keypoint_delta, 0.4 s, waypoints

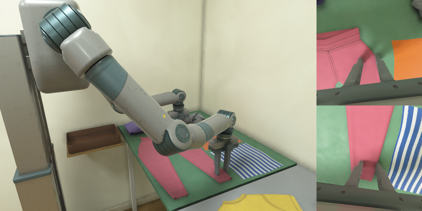R 273 616 830, 0 100 -1, 92 0 40, 38. L 107 615 1193, 0 100 0, 92 0 40, 38. Base. Camera 1414, -1 33 94, 100 3 0

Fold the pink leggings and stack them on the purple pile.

R500507500499500501499500501 L499507500501501500501501501 B500500500
